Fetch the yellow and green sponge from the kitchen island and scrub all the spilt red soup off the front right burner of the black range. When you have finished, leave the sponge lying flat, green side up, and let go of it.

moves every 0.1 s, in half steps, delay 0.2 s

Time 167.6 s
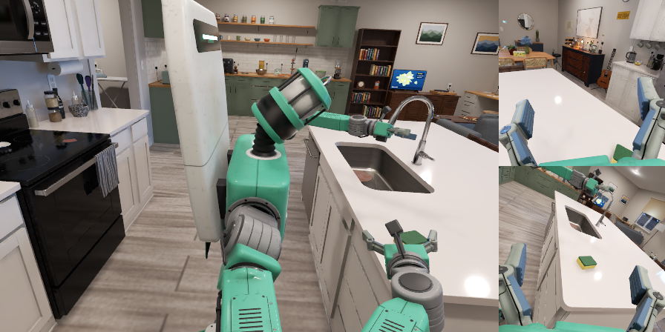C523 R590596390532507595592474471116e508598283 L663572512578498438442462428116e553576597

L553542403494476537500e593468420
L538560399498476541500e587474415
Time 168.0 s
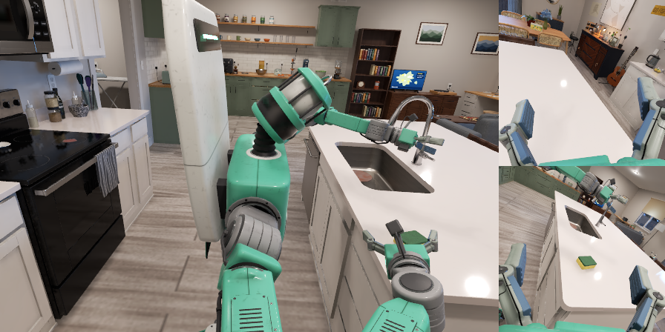C523 R590596389532507595592474471116e508598283 L675581492586518452467446422116e572569581

L494606425519472554500e567484400
L471614436524474555500e559488400
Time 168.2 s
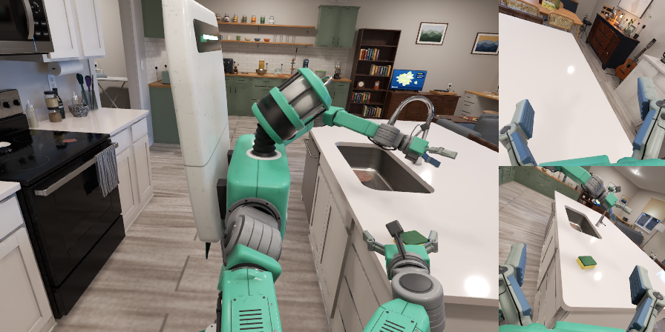C523 R590596389532507595592474471116e508598283 L677591482585535461485445418116e580567571

L452610443528478554500e549490401
L437600450529484553500e542496406
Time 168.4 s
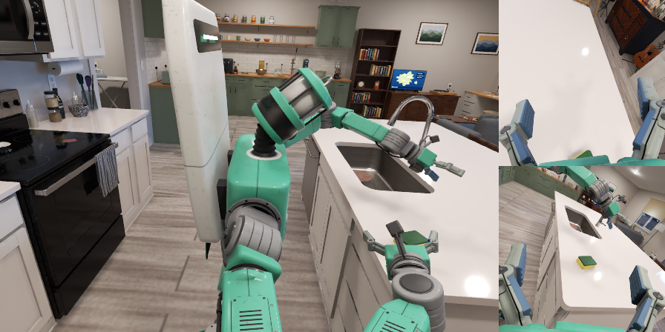C523 R590596389532507595592474471116e508598283 L675604475579555473504451413116e586566561

L428584456531488551500e535498410
L423570461529492547500e528500417
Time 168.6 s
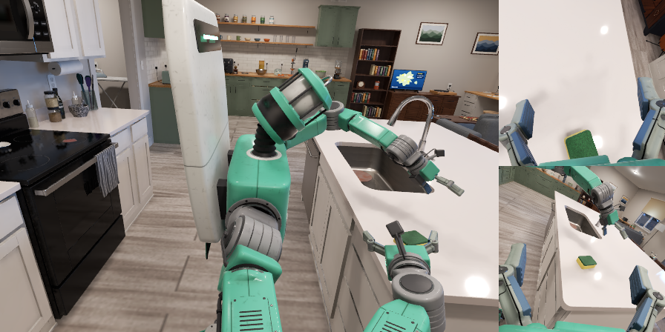C523 R590596389532507595592474471116e508598283 L669615469568571484518463409116e591565551

L423556467526496541500e520502427
L430544474522498534500e516504437
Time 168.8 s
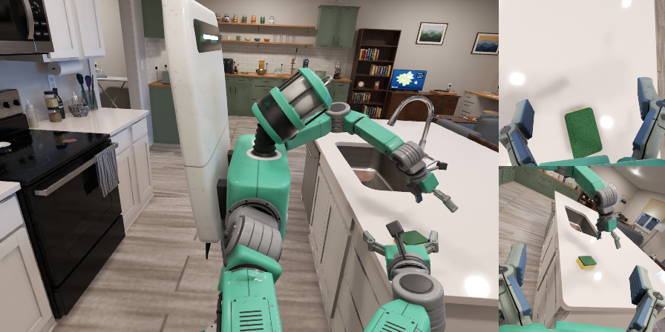C523 R590596389532507595592474471116e508598283 L661623464555584495526477406116e594565543

L439532481520500528500e513506448
L452522488515500521500
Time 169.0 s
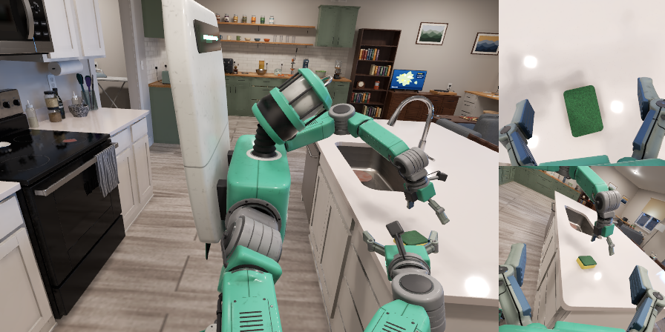C523 R590596389532507595592474471116e508598283 L653628461543590503529489405116e595565536

L468512493510500516500
L482504498
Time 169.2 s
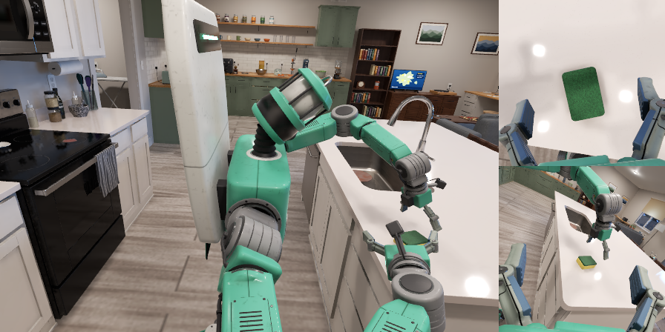C523 R590596389532507595592474471116e508597283 L648631459536593508530497405116e596565532

L493498501
L497496503500500500500
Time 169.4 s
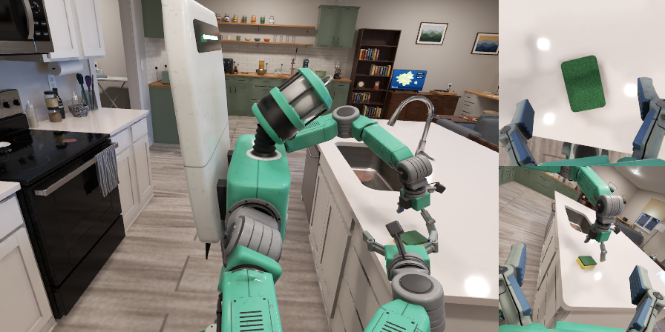C523 R590596389532507595592474471116e508597283 L646632459533594510530500405116e596566531

L499496501
hold
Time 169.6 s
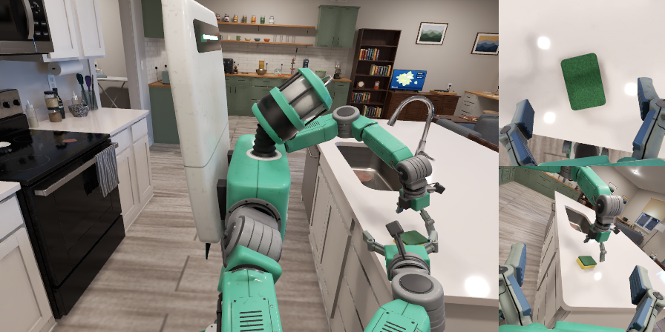C523 R590596389532507595592474471116e508597283 L646632459532594510530500405116e596565531

hold
hold
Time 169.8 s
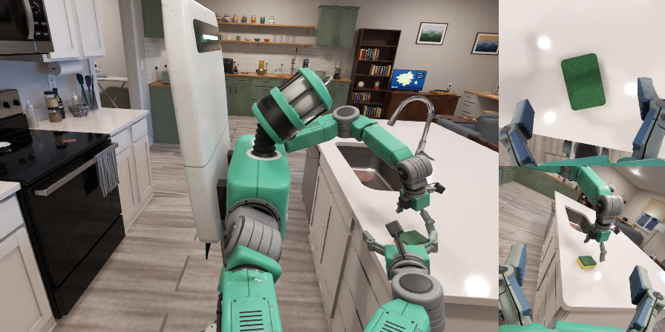C523 R590596389532507595592474471116e508597283 L646632458532594510530500405116e596565531

L496496504
L496494504
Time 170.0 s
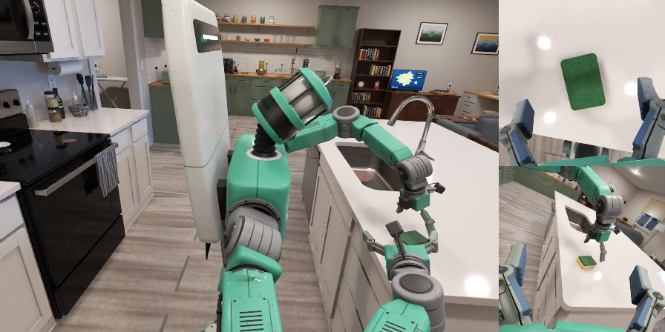C523 R590596389532507595592474471116e508597283 L646632458532594510530500405116e596565531

hold
hold
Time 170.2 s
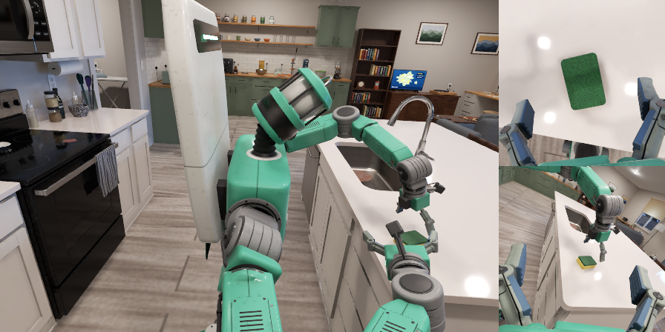C523 R590596389532507595592474471116e508597283 L646632459532594510530500405116e596565531

hold
L506526506500498500485
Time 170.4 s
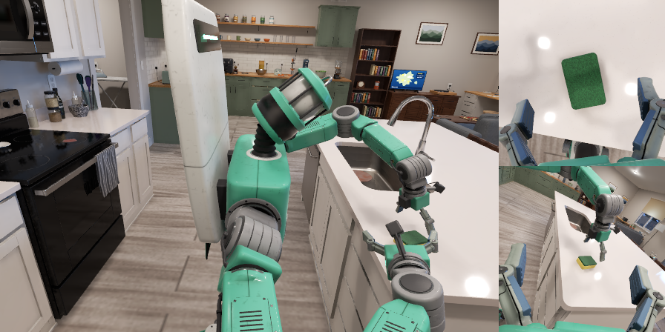C523 R590596389532507595592474471116e508597283 L646632459532594510530500405116e596565531

L513556507
L514564506
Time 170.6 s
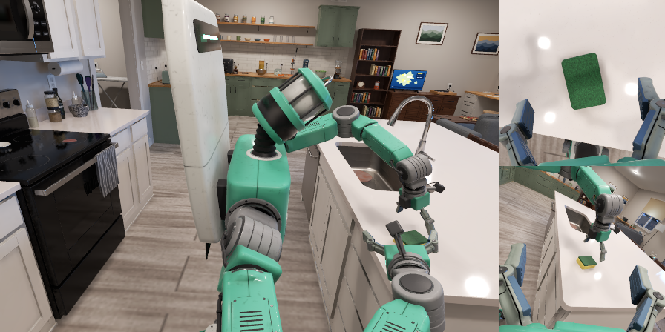C523 R590596389532507595592474471116e508597283 L646634459532594510530500405116e597566531

L511556506
L504544504
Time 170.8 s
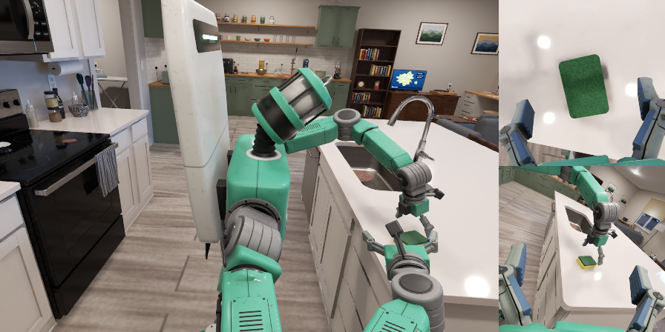C523 R590596389532507595592474471116e508597283 L648641459532594511531500405111e598570530

L501534504499498499500
L499518504
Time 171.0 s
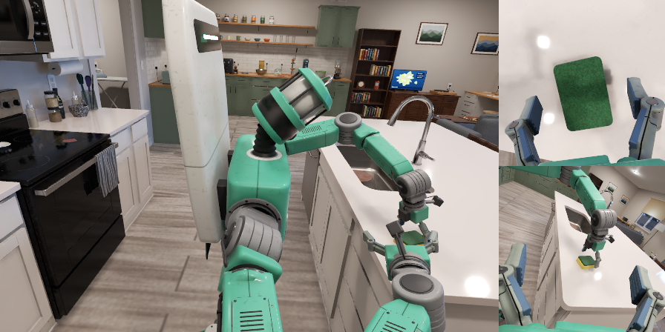C523 R590596389532507595592474471116e508597283 L649647460532594511531500405101e599573530

L497504503
hold
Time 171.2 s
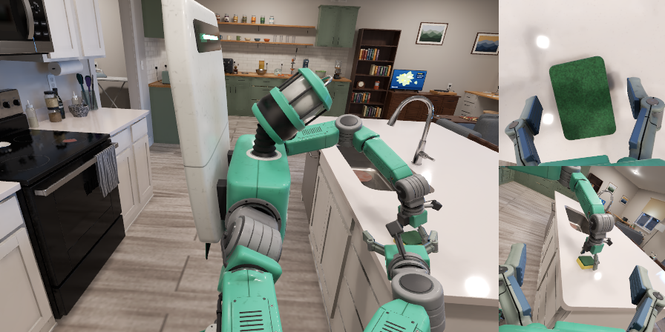C523 R590596389532507595592474471116e508597283 L649649460532594511532500405101e599574530

L499496501500500500460
L499496501500500500460
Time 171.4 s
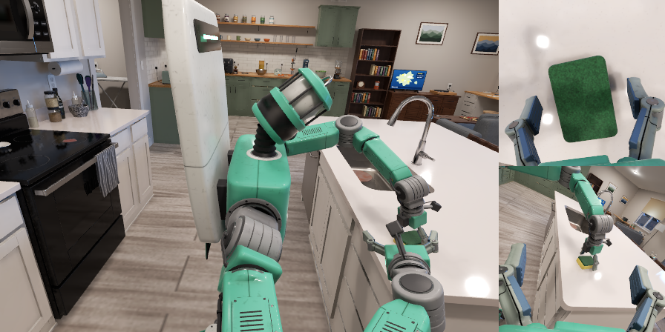C523 R590596389532507595592474471116e508597283 L649649460532594511532500405101e599574530

L497498503500500500460
L497498503500500500460
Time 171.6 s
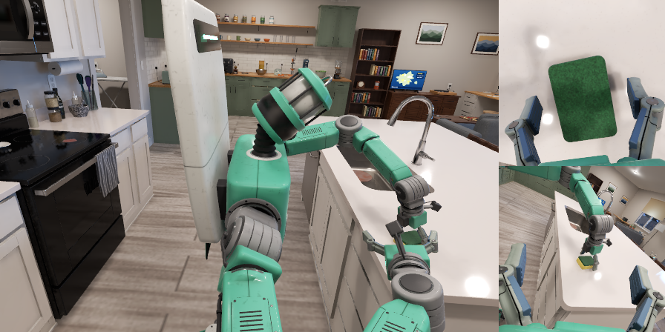C523 R590596389532507595592474471116e508597283 L649649460532594511532500405098e599574529

L497496503500500500462
L499496501
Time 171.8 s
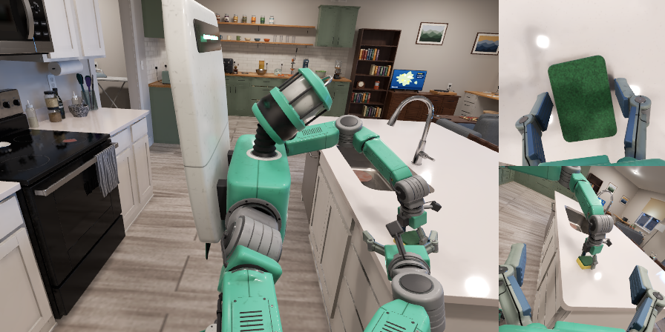C523 R590596389532507595592474471116e508597283 L649649460532594511532500405061e599574529

hold
hold
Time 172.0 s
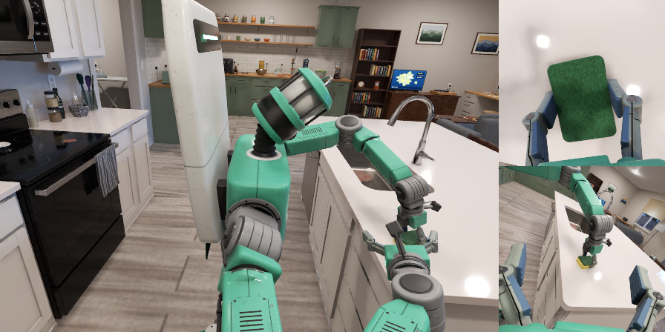C523 R590596389532507595592474471116e508597283 L649649460532594511532500405049e599574529

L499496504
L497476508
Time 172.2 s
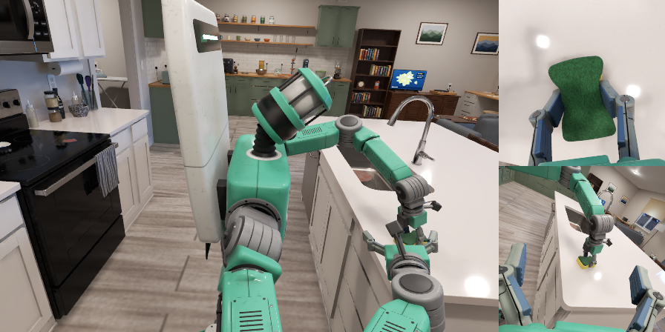C523 R590596389532507595592474471116e508597283 L649649460532594511532500405043e599574529

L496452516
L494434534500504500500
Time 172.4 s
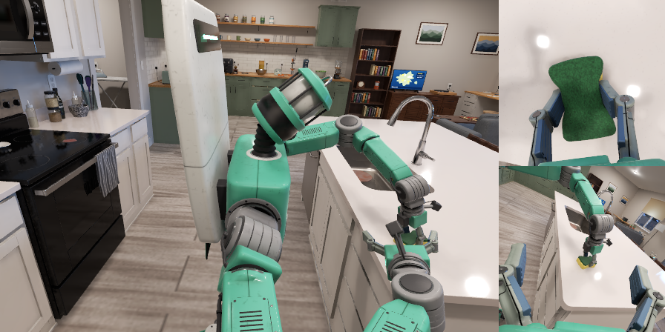C523 R590596389532507595592474471116e508597283 L649648460532594511532500405042e599573530

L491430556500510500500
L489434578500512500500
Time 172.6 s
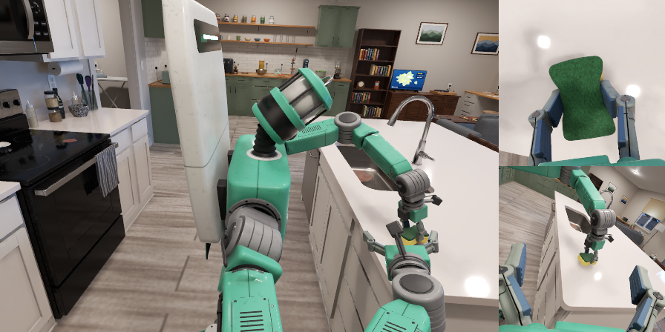C523 R590596389532507595592474471116e508597283 L648641463532594510530500405048e597569534

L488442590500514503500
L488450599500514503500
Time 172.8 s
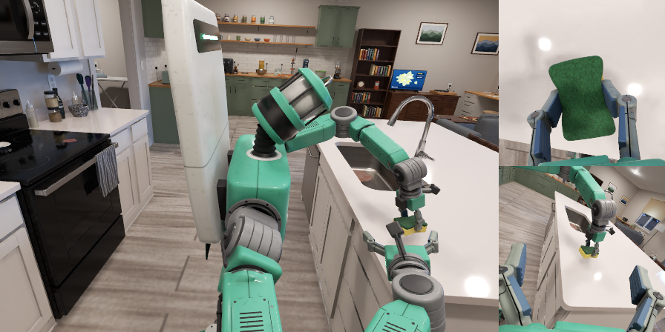C523 R590596389532507595592474471116e508597283 L648634471533594509526500403048e594566542

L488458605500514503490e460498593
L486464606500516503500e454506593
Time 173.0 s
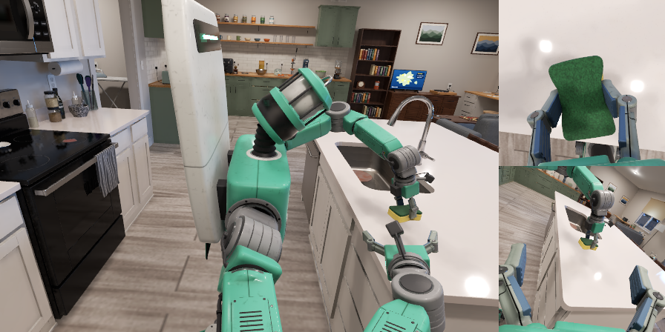C523 R590596389532507595592474471116e508597283 L646629481533594507521500402049e590564552

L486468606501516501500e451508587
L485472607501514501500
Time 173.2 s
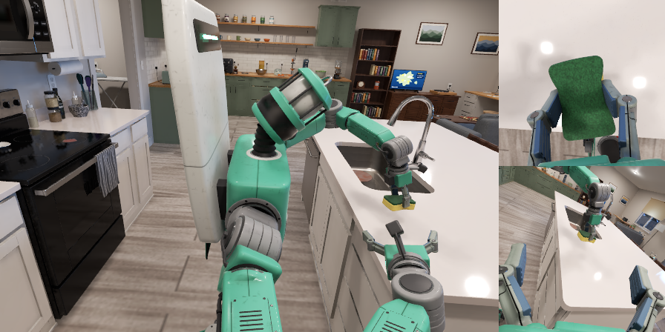C523 R590596389532507595592474471116e508597283 L645625493532595505515500401049e584564563

L486472609501514501500
L486478609500514503490
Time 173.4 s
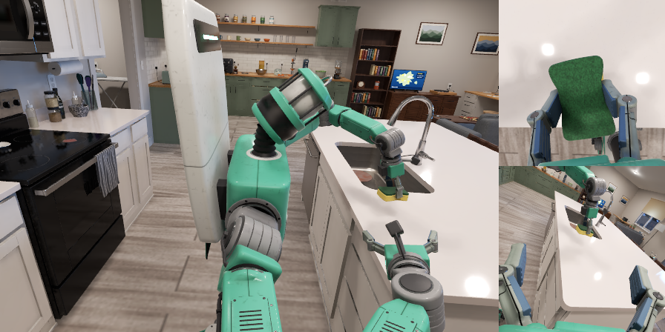C523 R590596389532507595592474471116e508597283 L644622504532595503509500400041e578565573

L486480606500514503500
L488484593499514501507
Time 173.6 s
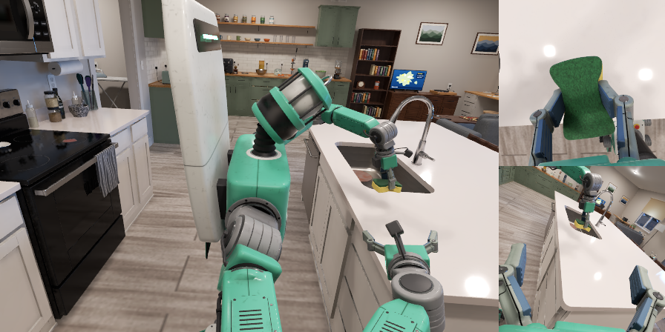C523 R590596389532507595592474471116e508598283 L642620515532595501504500400034e571567581

L489486575500510500500
L494492542
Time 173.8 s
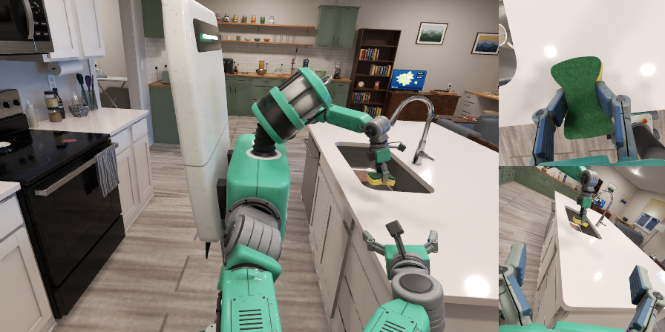C523 R590596389532507595592474471116e508598283 L641618526531595499498499400033e565569588

R497498500 L497496514501502501500
hold
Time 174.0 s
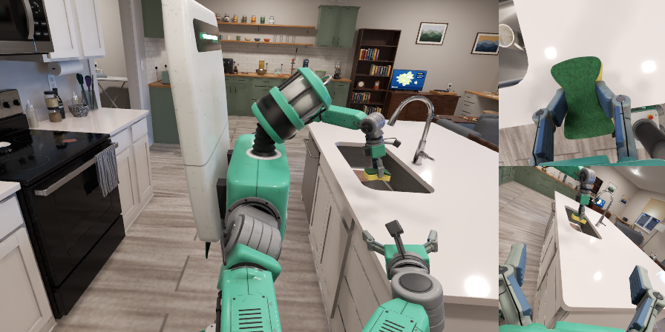C523 R590596390532507595592474471116e508598283 L640617531531595498496499400038e562570590

hold
hold
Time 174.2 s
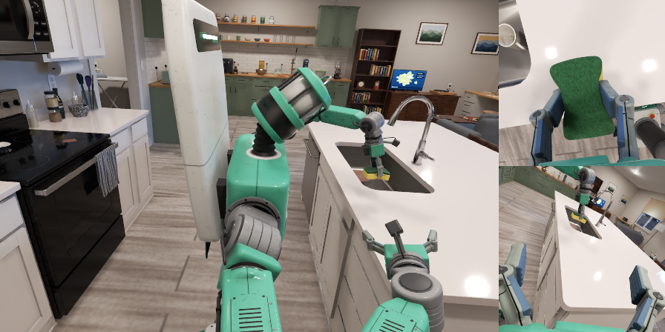C523 R590596389532507595592474471116e508597283 L640617531531595498496500400042e562570590

hold
hold
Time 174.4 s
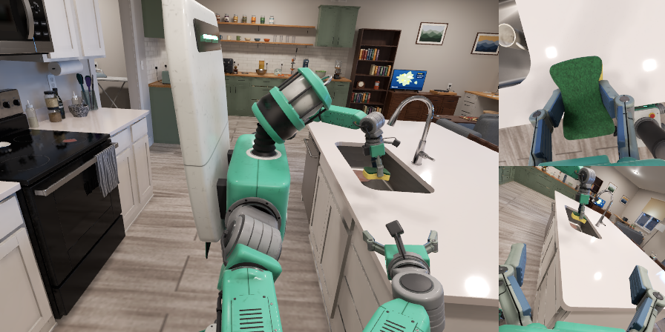C523 R590596389532507595592474471116e508597283 L640617531531595499496500400042e562570590

hold
L499496499
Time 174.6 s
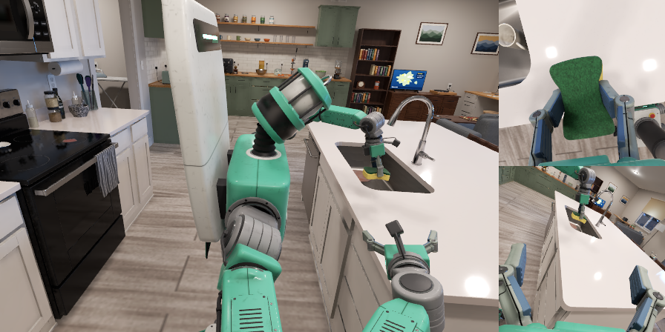C523 R590596389532507595592474471116e508597283 L640617531531595499496500400042e562570590

hold
hold
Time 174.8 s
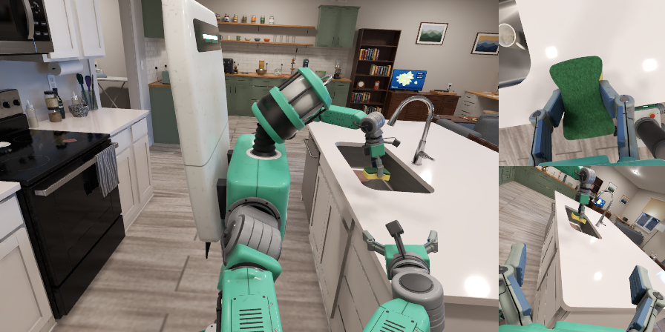C523 R590596389532507595592474471116e508597283 L640617531531595499496500400042e562570590

hold
B500502502
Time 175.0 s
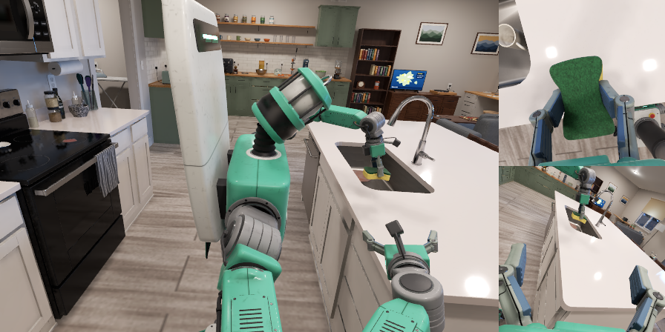C523 R590596389532507595592474471116e508597283 L641617531531595499496500400042e562570590

B498507508
B496515517
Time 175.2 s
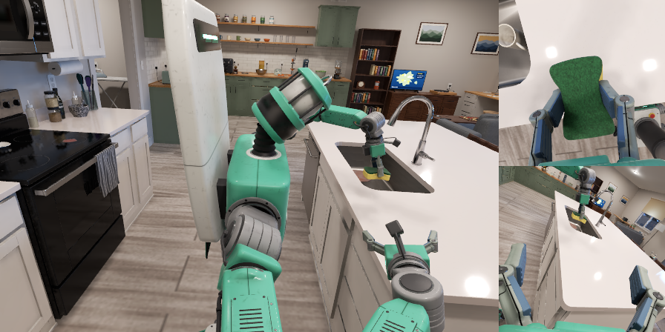C523 R590596390531507595592474471116e509597283 L640617531531595499496500400042e562570590

B494524527
B493532536
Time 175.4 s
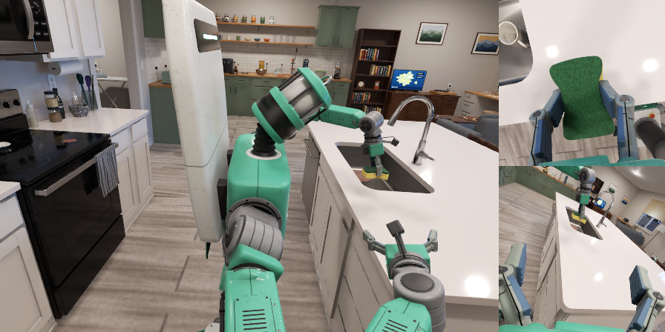C523 R591596393529506595593475473116e512597286 L638617536531595500498501400042e558570594

B490540544
B488546551
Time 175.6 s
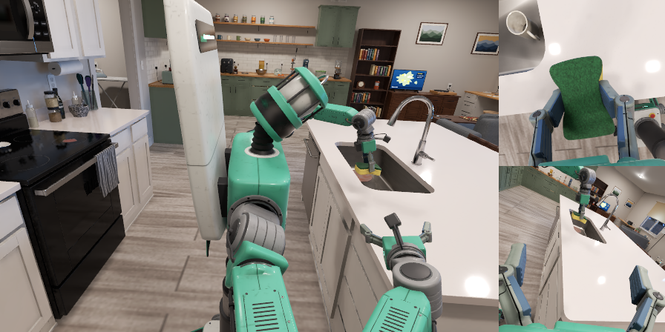C523 R592596404524507597594474478116e520596294 L632617549531595502503501400042e548570604

B486551558
B485555565
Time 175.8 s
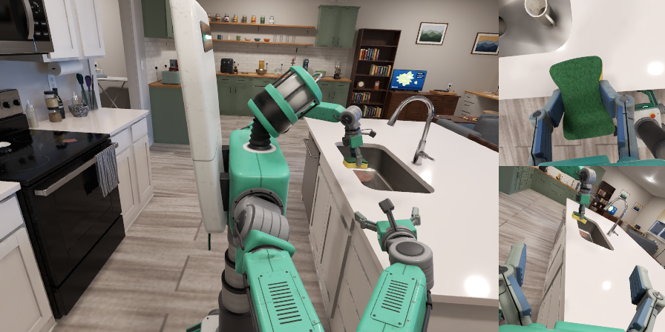C523 R593596422517507598596474485116e529595305 L622617570530595504511500401042e534570617

B483560570
B482564574
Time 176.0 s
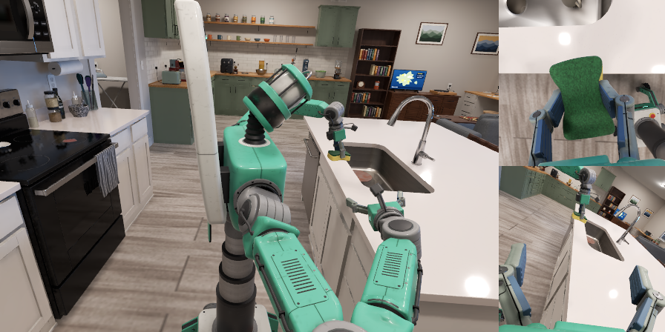C523 R592596443507507599597474495116e540596320 L606617593530595506521500402042e515570631

B481567577
B480569579
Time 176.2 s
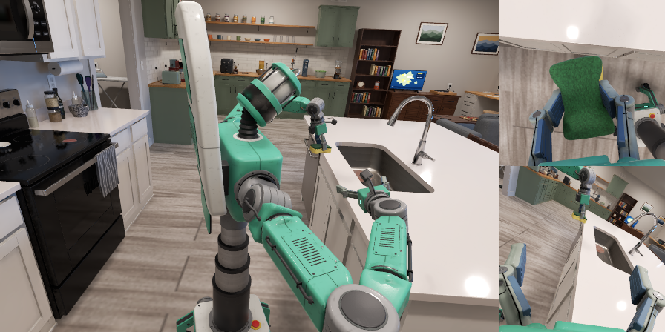C523 R589596466496507600597474505116e550596339 L587617617529595510531500405042e492570645

B479569580
B480569580
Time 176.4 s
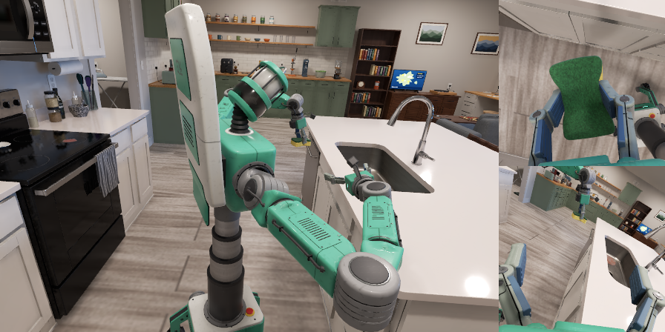C523 R583596491485507599595474517116e559597360 L563617640528595513542500409042e466570657

B481567578
B481565575
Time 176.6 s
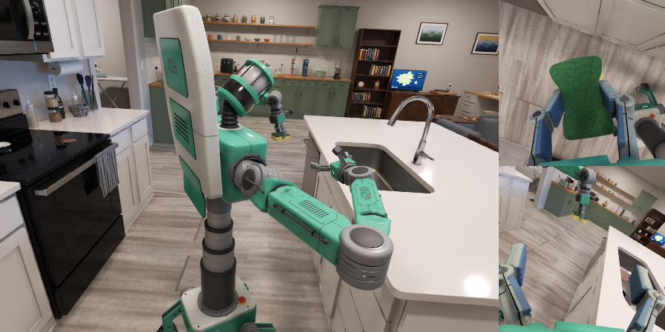C523 R573596516473507596593474528116e565597382 L536617661526595516553500415042e437570666

B482562571
B484557566
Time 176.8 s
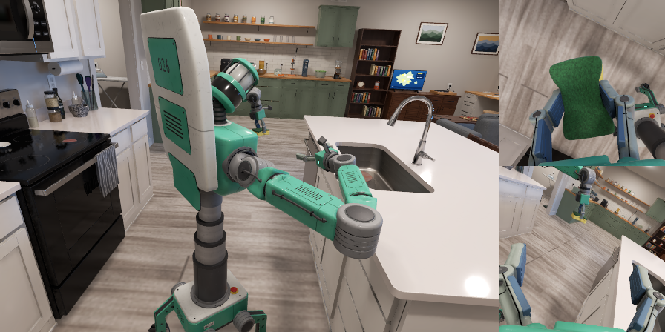C523 R562596538462507592589474538116e569597404 L508618678524595519562500421042e410570671

B486552560
B487546554
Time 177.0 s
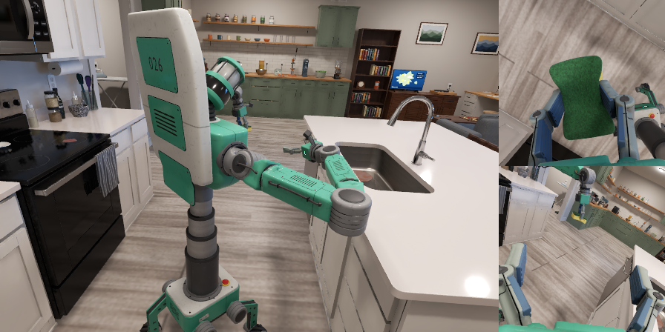C523 R549596556453507588584474547116e570597423 L481617690523595521569499428042e385570674

B489540546
B492533538
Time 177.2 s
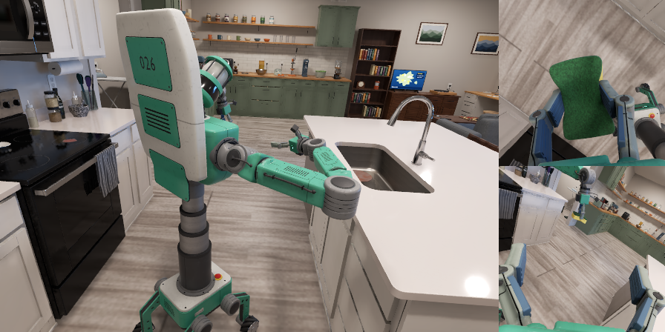C523 R537596570446507584580474554116e569598439 L459618698521595523575499434042e365570674

B494526529
B496518521
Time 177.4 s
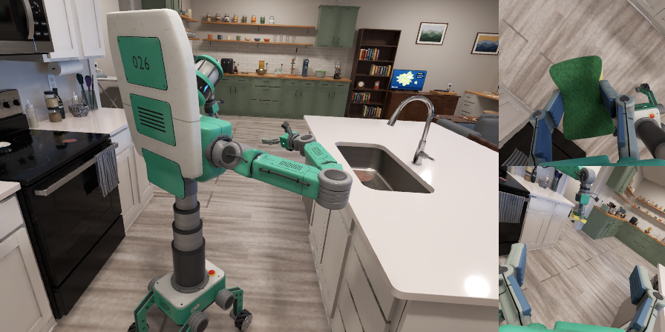C523 R528596579441507581577474558116e568598450 L443617702520595524579499438042e350570673

B498510511
B500503505
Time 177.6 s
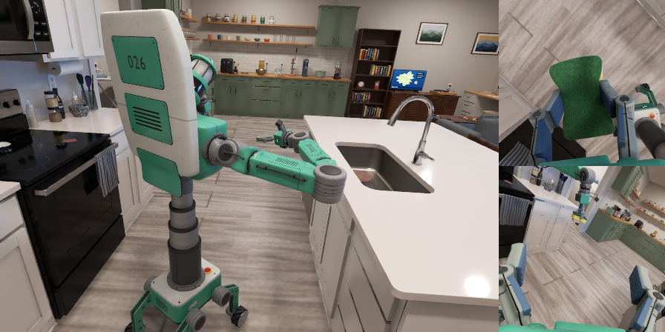C523 R523596584439507579575474561116e567598457 L433617705519595525581499441042e342569672

B503500505
B508500510
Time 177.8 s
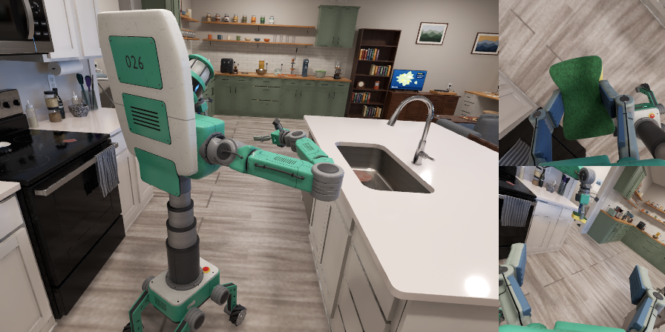C523 R522596586438507578575474561116e567599458 L431617705518595525581500442042e340569671

B513501517
B517502523
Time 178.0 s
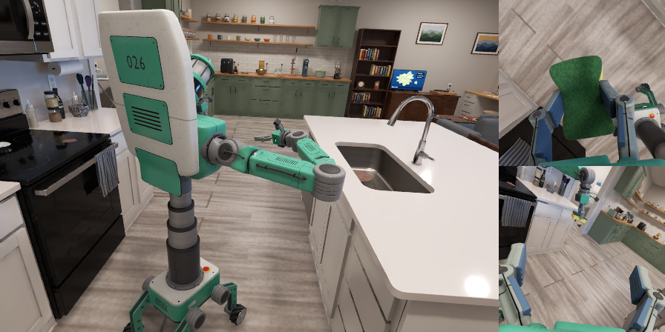C523 R524596587437507577574474562116e569598461 L431617705518595526582500443042e339569671

B520503529
B524503534
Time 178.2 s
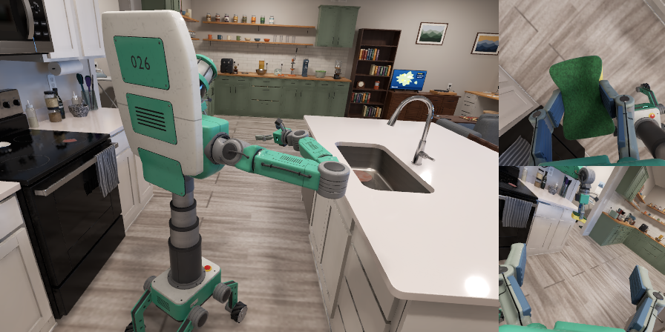C523 R524596593434507575572474565116e574597470 L427617709517595526584500446042e336570671

B528503540
B532503546
